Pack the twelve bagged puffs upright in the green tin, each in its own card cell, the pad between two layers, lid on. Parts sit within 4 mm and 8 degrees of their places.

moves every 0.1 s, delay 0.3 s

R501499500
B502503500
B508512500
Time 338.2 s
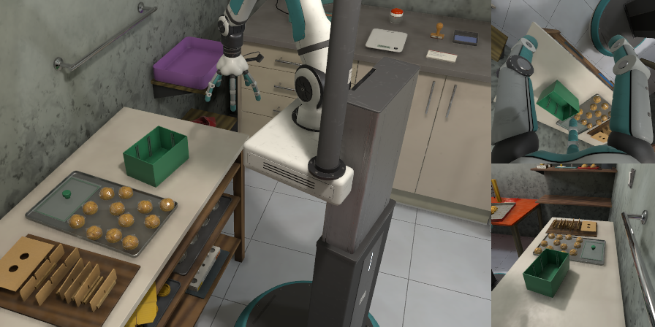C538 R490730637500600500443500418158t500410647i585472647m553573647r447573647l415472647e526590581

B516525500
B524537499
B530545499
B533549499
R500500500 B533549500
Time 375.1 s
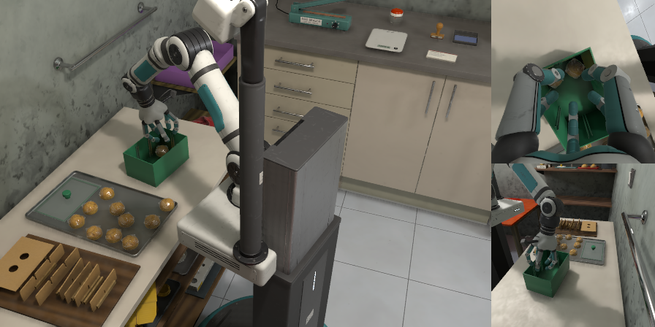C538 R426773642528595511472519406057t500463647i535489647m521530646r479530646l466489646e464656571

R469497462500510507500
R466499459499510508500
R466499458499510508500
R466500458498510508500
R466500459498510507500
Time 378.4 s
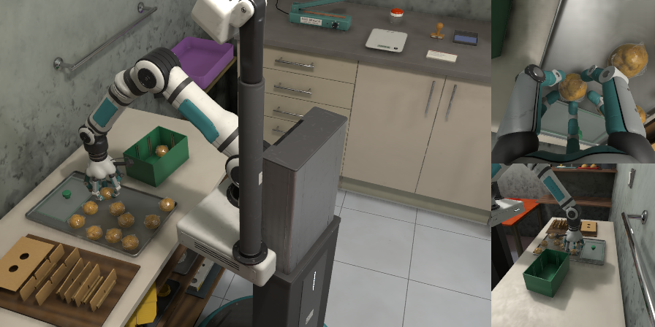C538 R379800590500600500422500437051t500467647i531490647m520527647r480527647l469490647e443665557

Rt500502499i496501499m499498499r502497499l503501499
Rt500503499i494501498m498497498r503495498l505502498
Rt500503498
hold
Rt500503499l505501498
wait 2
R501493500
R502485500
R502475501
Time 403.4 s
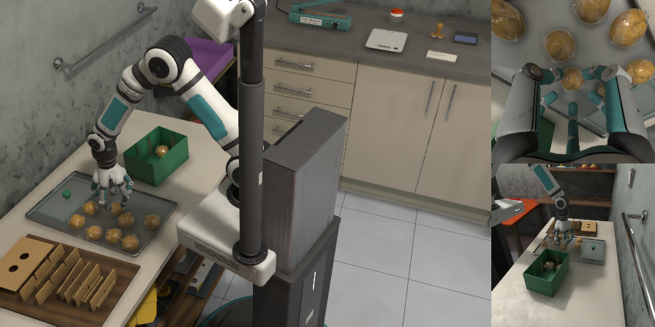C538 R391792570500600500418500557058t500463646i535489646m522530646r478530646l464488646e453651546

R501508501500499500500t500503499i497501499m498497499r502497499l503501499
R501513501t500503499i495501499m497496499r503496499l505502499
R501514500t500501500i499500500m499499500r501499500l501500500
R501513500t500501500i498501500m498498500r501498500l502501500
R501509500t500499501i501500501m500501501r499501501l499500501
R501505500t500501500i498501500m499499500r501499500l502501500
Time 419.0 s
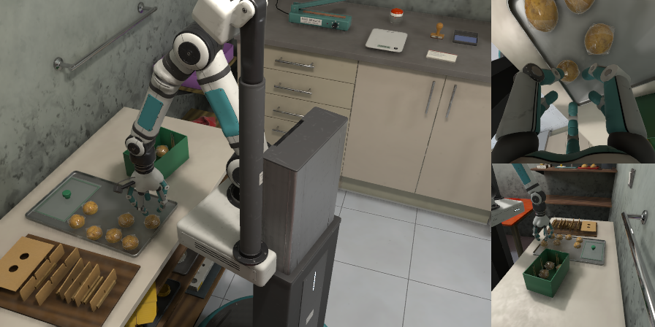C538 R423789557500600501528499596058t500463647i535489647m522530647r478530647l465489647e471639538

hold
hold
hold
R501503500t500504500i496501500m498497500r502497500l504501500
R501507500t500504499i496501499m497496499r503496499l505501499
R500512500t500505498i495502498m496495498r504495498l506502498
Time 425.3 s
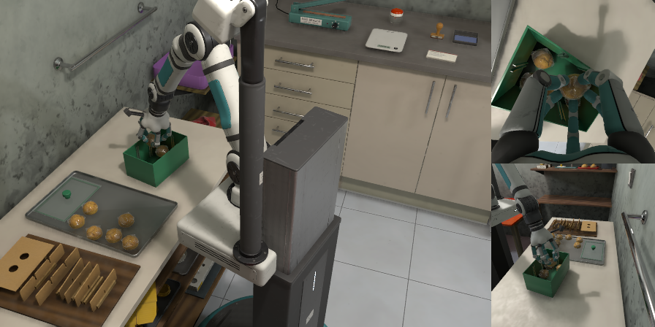C538 R415776635474593527577504563037t500476647i525492647m516522647r484522647l474491647e476644562

R502530499
R501521499500500500500
R501512500
R501505500
hold
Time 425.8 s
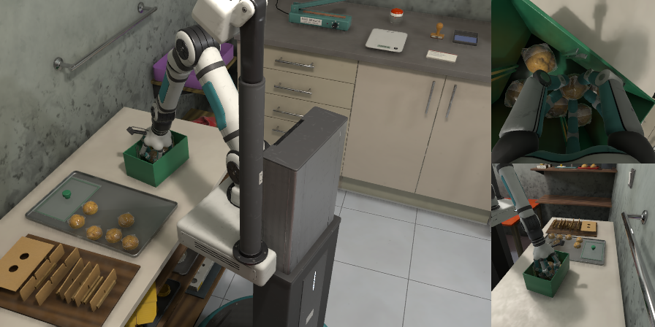C538 R415796635474592527577504563037t500476647i525492647m516522647r483522646l475491647e468654572

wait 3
Rt500502499i498501499m499498499r501498499l503501499
Rt500499500i499500500m500499500r500499500l501500500
Ri501500500m500501500r500501500l499500500
Rt500499500i501500500m501501500r499501500
Rt500499500i501500500m501501500r499501500l499500500
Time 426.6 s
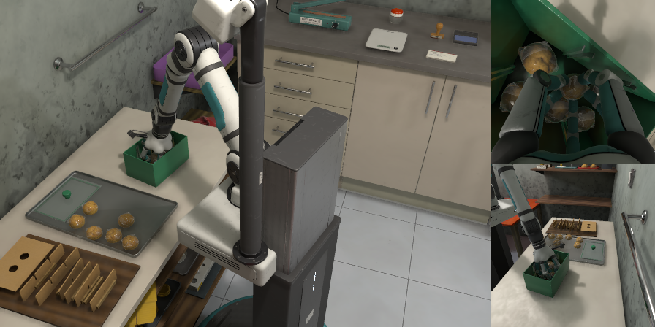C538 R415797635474592527577504563037t500476647i525492647m516522647r483522646l475491647e467655573

Rt500499500i502500500m501501500r499501500l498499500
Rt500496500i504499500m502503500r497503500l495498500
hold
Rt500496500i502499500m501502500r499502500l498500500
Rm500500499
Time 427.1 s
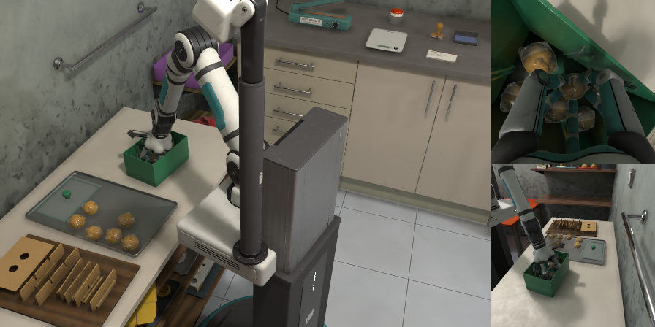C538 R415797635474592527577504563041t500473647i527491647m518524647r482524647l473490647e467655573

R501498500r501499500l501501499
R500496499501501500500m499499500r501499500
R500495499
R500497499501501501500
R501499500
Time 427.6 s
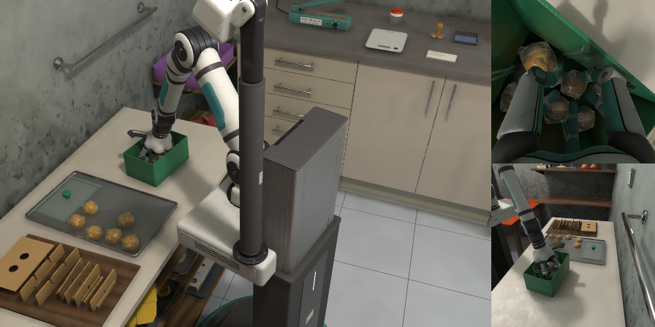C538 R415797635474592528578503563047t500469647i530490647m518525646r481526647l470490647e468655572

hold
hold
Rt500505500i496501500m498497500r502497500l503501500
Rt500506500i494502500m497496500r504495500l506503500
Rt500506500m497496500r506492500l509503500
Rt500506500i494502500m497495500r503496500l505502500
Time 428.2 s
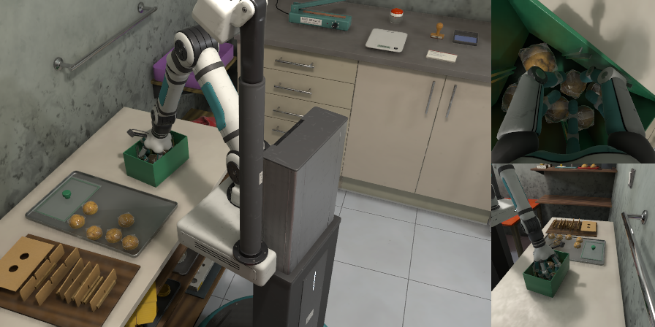C538 R415796635473592529578503562046t500469647i530490647m518525647r481525647l471490646e468654572

Ri494502500m497495500r503496500l505502500
Rt500504498i495502498m497496498r503497498l504501498
Rt500505498i494502497m496495497r504495498l506502498
Rt500501500i499500500m499499500r501499500l501500500
Rt500499501
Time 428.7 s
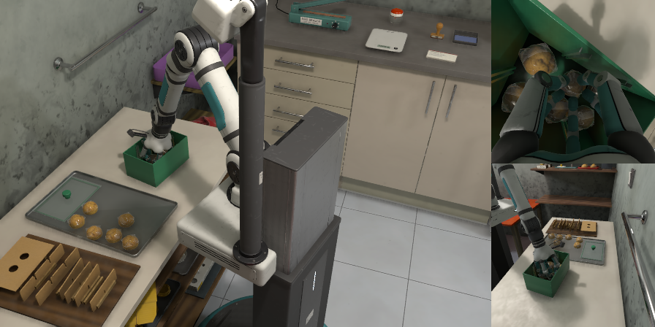C538 R415796635473592529578503562030t500478647i522493647m514519647r486519647l478493647e468654572

hold
R501499500499499500500
R501500501498499501500
R500500501497499502500
R499500501497500503500
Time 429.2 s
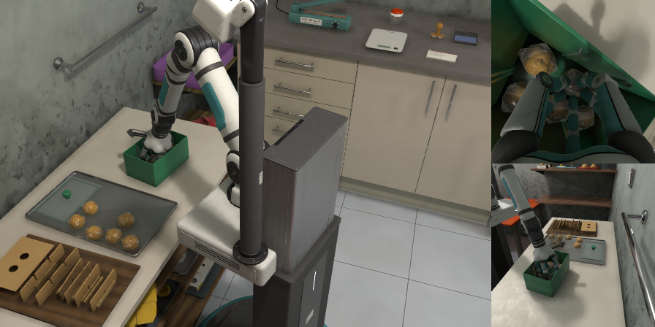C538 R415796635473592528578503562025t500479647i520493647m512516647r488516646l481494646e468654572

R499499501497501504500
R498499500497501505500
R498499500
R499499501499500502500
hold
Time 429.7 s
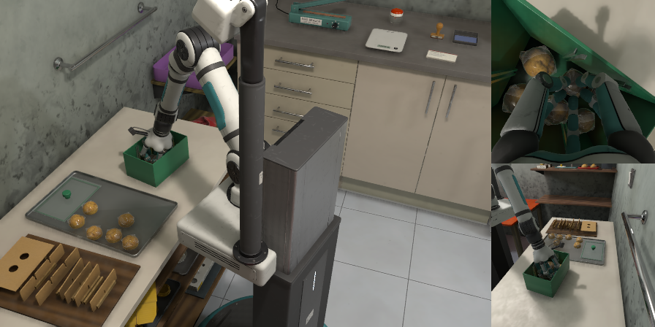C538 R414796636469592524578510562025t500479647i520493647m512516647r488516646l481494646e469655574

R501499500
hold
R502496499
R502490498
R502480495
R504468492499500500500
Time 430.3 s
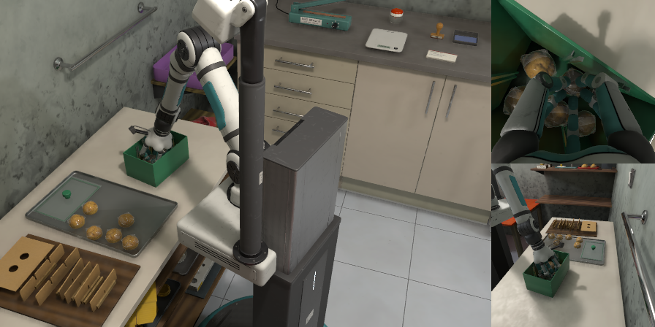C538 R414796636466591523578513562025t500479647i520493647m512516647r488516646l481494646e469655574

R504460490
R504458489498501500500
R502466488496503499500
R499480487493507496500
R497492486491511494500
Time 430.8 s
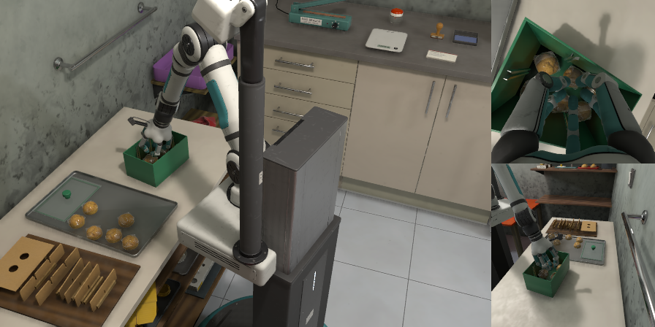C538 R415781632466591522578514561025t500479647i520493647m512516647r488516646l481494646e476645564

R496496486491513493500
R496497486492513493500
R496497485492513492500
R496497485492514492500
R496497486492514492500
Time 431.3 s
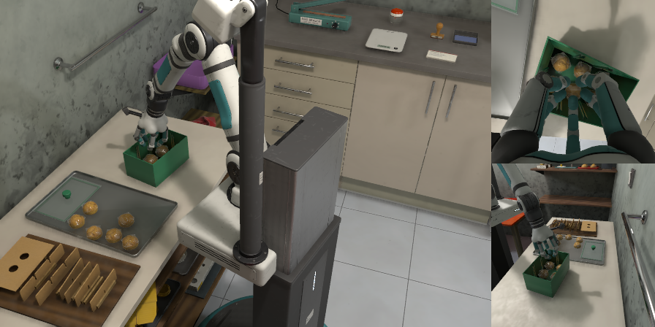C538 R414774626476596515587515548025t500479647i520493647m512516647r488516646l481494646e476643560

R497498486493513492500
R497498487494512492500
R497497489495510494500
R499498493497507496500
R500499496498504497500
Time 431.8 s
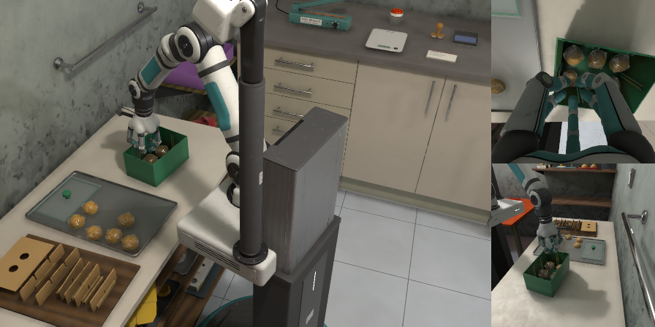C538 R412773617494600504598505521025t500479647i520493647m512516647r488516646l481494646e470645559

hold
R500499500500500500500
hold
hold
hold
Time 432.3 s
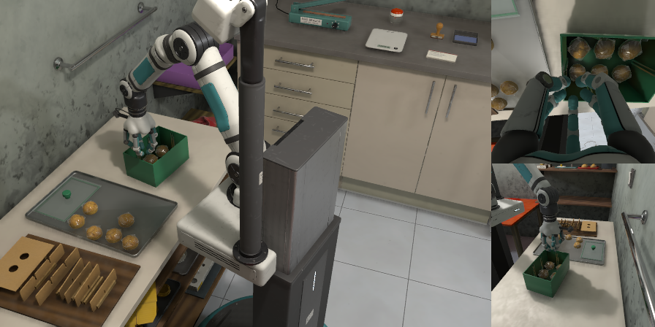C538 R411772614501600500599499512025t500479647i520493647m512516647r488516646l481494646e469646559

R500497498500498500500t500497500i503499500m502503500r497503500l496499500
R499495494500495500500
R495496486500490501500
R491498479500485501500t500499500
R488499474500483500500
R487499472500482500500
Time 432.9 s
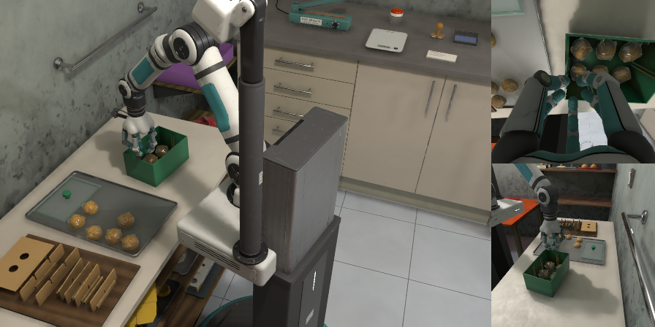C538 R409771612500600500598500520031t500477647i522493647m514519647r486519646l478493646e469645558

R487499471500482500500
R487499470500481500500
R487499470499481500500
R487499471499482500500
R487499471500482500500
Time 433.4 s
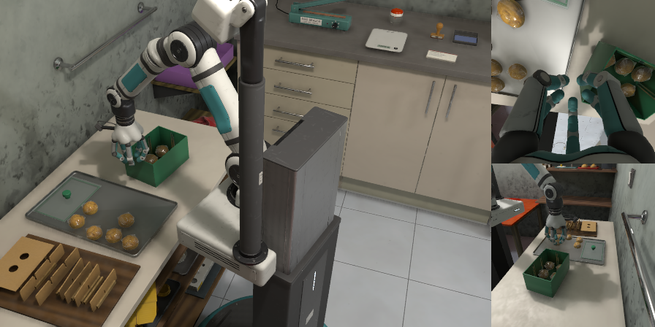C538 R403771598500600501588499548032t500476647i523492647m514519647r486519646l477492646e467644553

R487499471500482501500
R487499471499482501500
R487499472499481500500
R487499471500481500500
R487499471500482500500
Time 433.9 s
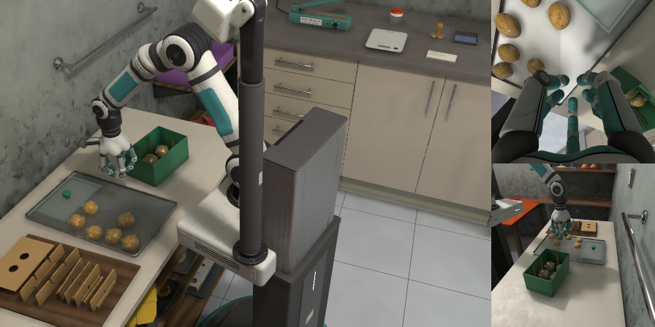C538 R394771581500600500564500577032t500476647i523492647m514519647r486519646l477492646e464643545

R487499471499482500500
R487499471499482500500
R487499471500482501500
R487499471500482501500
R487499472499481500500
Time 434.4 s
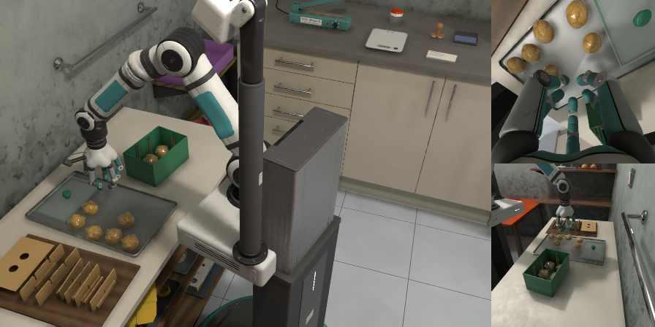C538 R386771565501600500534500594032t500476647i523492647m514519647r486519646l477492646e461644540

R487499472499481500500
R487499471500482500500
R488499471500482500500
R488499471499482501500
R487499471499482501500
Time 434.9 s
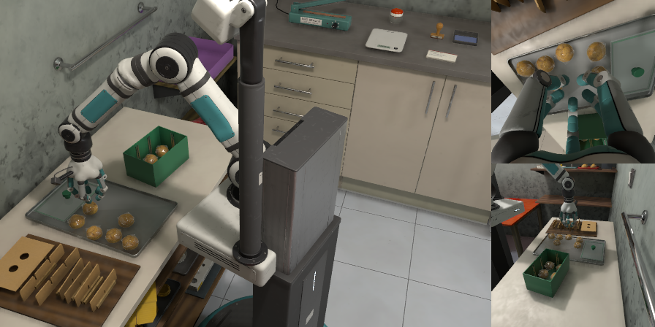C538 R378771549500600500499500600032t500476647i523492647m514519647r486519646l477492646e457646534

R487499471500482500500
R487499471500481500500
R487499471500481500500
R487499472499482500500
R487501472499482501500
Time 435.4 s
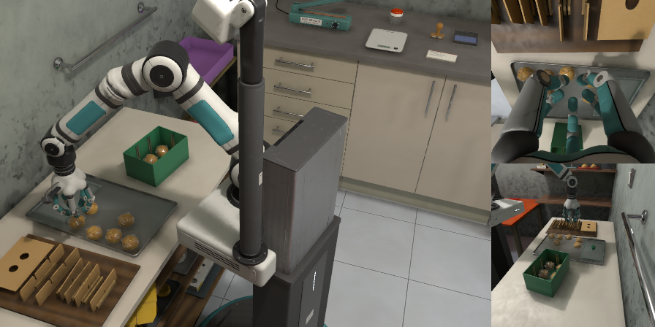C538 R370771534500600500465500594032t500476647i523492647m514519647r486519646l477492646e452648528

R488503473500482501500
R489505473500482500500
R489508474500481500500
R489511475499481500500
R489513476499482500500
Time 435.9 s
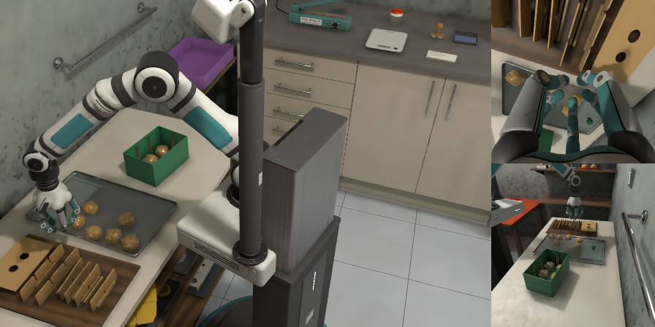C538 R362773519500600500436500577032t500476647i523492647m514519647r486519646l477492646e447653522

R490516477500482501500
R490518478500482501500
R491518479500483500500
R492517481500484500500
R495512486499488501500
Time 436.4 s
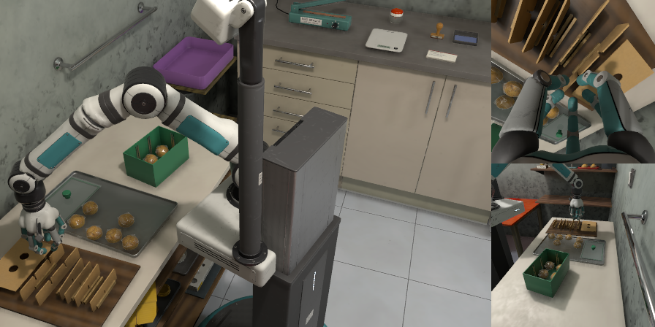C538 R356781506500600500414500550032t500476647i523492647m514519647r486519646l477492646e439660516

R497507491499493501500
R499502496500497500500
R500500499500499500500
hold
hold
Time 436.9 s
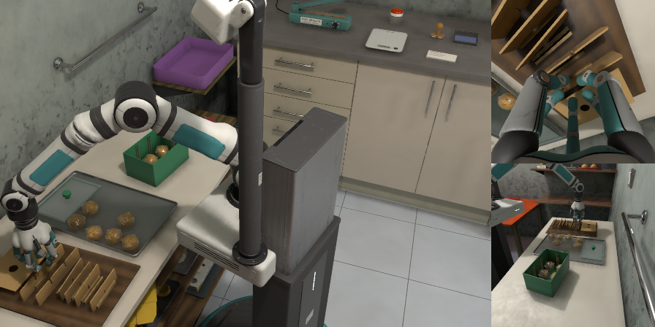C538 R352787499500600500406500533032t500476647i523492647m514519647r486519646l477492646e436666513

hold
hold
R502503501
R502508502
R501512502
R501512501
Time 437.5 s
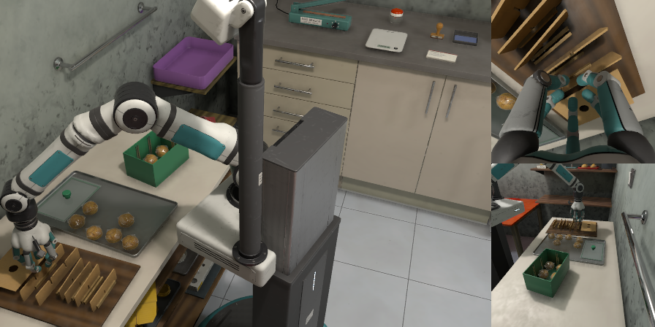C538 R352788499500600500406500533032t500476647i523492647m514519647r486519646l477492646e435666513

R501511500
R501508500
R501504500
hold
hold
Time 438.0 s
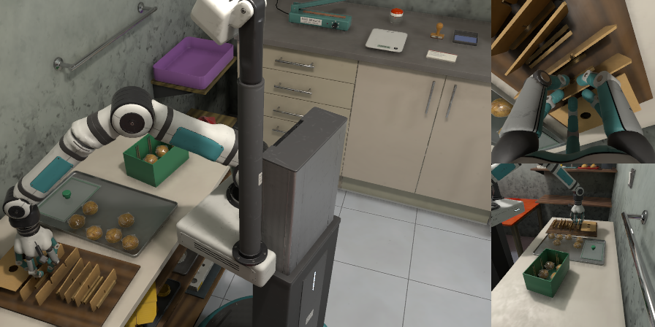C538 R352794499500600500406500533032t500476647i523492647m514519647r486519646l477492646e433669513

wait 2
R501499501t500504500i496501500m498497500r502498500l502501500
R500499501t500507500i493503500m496494500r504495500l506502500
Rt500510500i493503500m494492500r506493500l509503500
R500499501t500505500i494502499m497496500r503496500l509503500
Rt500505500i495502500m496495500r503496500l505502500
Rt500502499i498501499m498498499r501499499l501500499
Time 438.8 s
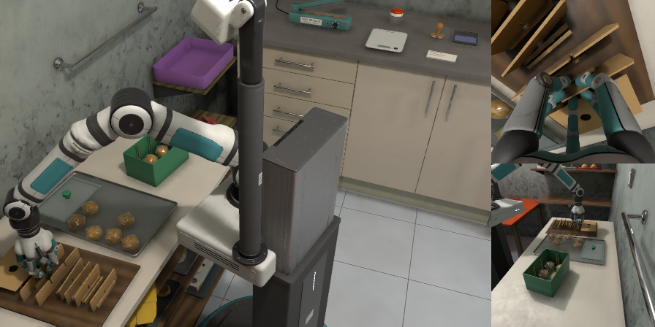C538 R352795500500600500406500533021t500483647i517495647m511515647r489515647l482494647e432670513

Rt500504498i494502497m496494497r503495497l504501497
Rt500506496i490503493m494491493r506492494l509503494
Rt500507496i489504493m493490493r507491494l510504494
Rl510504495
R501496500t500499501i498502499m499498499r501499500l502501499
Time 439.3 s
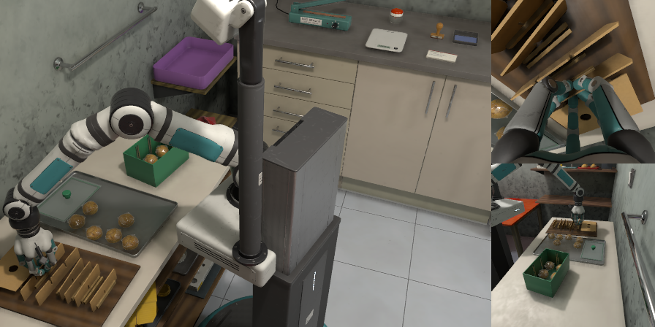C538 R352795500500600500406500533009t500489645i512495646m507511646r492511645l487495645e432670513

R501490500t500499501
R501481500
R502470501l502502499
R504463506
R510460518500501500500
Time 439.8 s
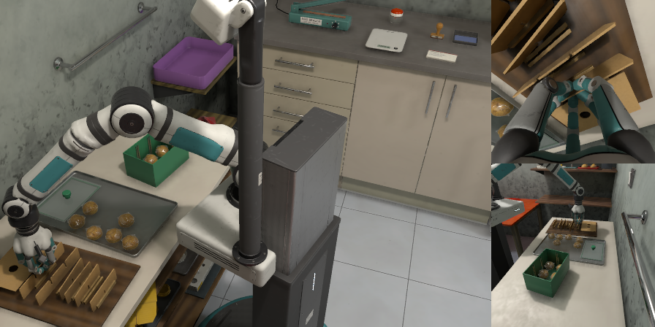C538 R352791500500600500406500533009t500489645i513495646m507511646r492511646l487495645e434668513

R516462530500502500500
R520465539500502500500
R522471543500502500500
R523476545500502500500
R524481547501502500500
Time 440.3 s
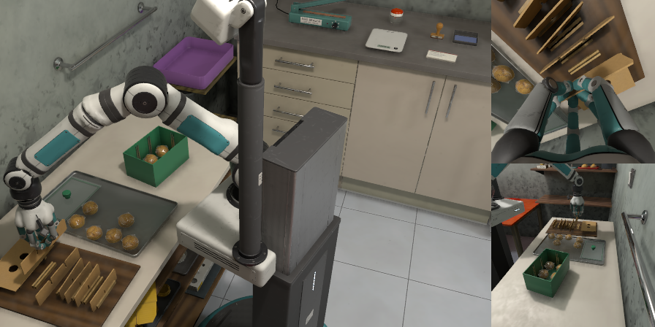C538 R357772511499600500406500535009t500489646i513495646m507511646r492511646l487495646e444655519

R524486549501502499500
R525490549500502499500
R525494550500502500500
R525497550501502500500
R525499550501502500500
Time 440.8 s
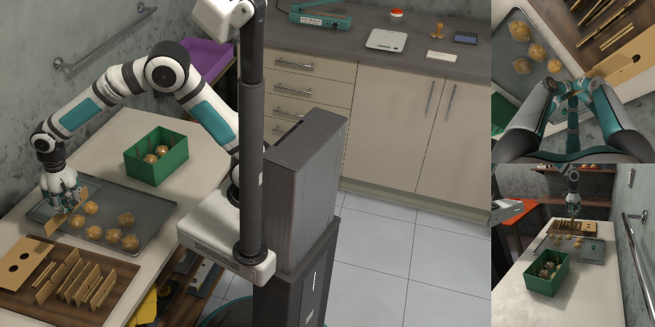C538 R370763536500600500408500538009t500489646i513495646m507511646r492511646l487495646e456645529

R525499550500502500500
R526499550500502499500
R525499551501502499500
R525499550501502500500
R525499550500502500500
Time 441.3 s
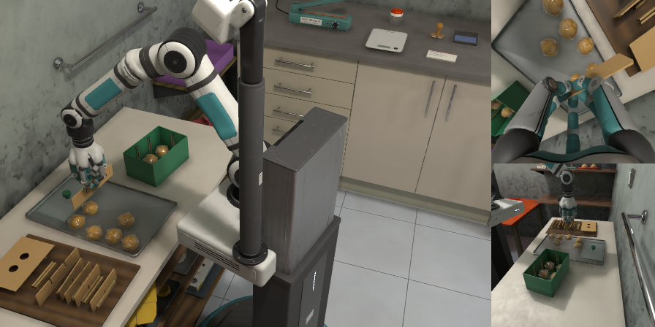C538 R384762563500600499409500542009t500489646i513495646m507511646r492511646l487495646e464642538

R526499550500502500500
R525500550501502500500
R525500550501502500500
R525499550501502500500
R525499550501502500500
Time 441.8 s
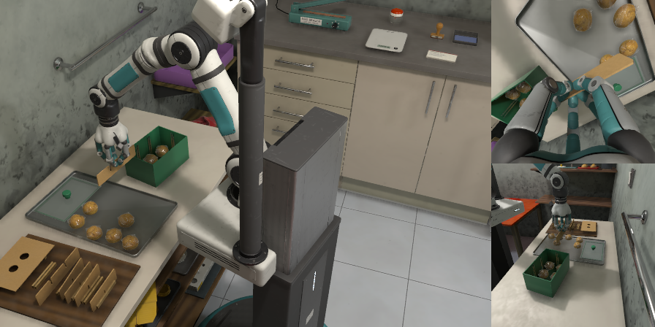C538 R397762590499600500411500545009t500489646i513495646m507511646r492511646l487495646e469641547

R526499550500502500500
R526499550500503500500
R525501549
R522504546501502500500
R519508538
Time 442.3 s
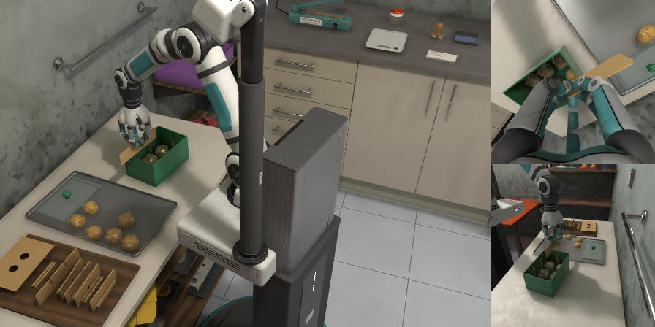C538 R411762617499600499413500549009t500489646i513495646m507511646r492511646l487495646e472644557

R512512523501501499500
R506511509501501499500
R502506502
hold
hold
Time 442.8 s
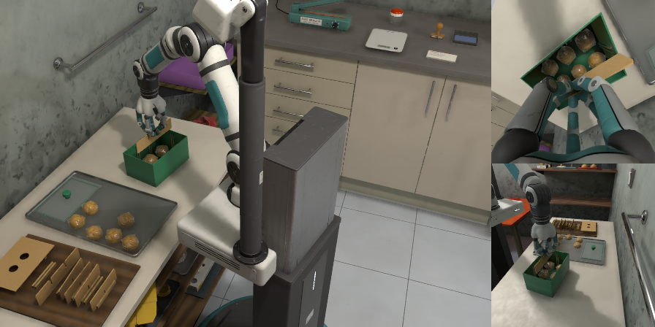C538 R419767633500600500414500551009t500489646i513495646m507511646r492511646l487495646e472649567

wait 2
R500502498500500501500
R500506497501499502500
R500508497
R501508498
R501509499
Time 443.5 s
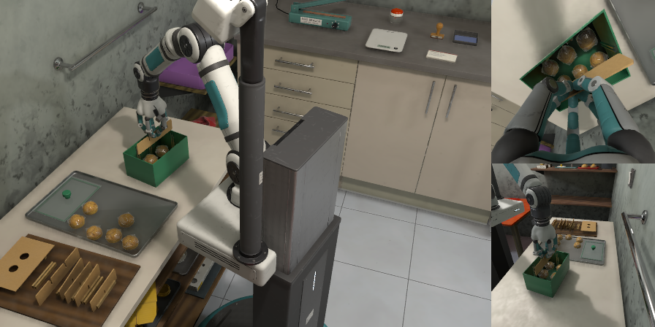C538 R419769633499600500414499551009t500489646i513495646m507511646r492511646l487495646e472649567

R501509500
R501507500
R501506500
hold
hold
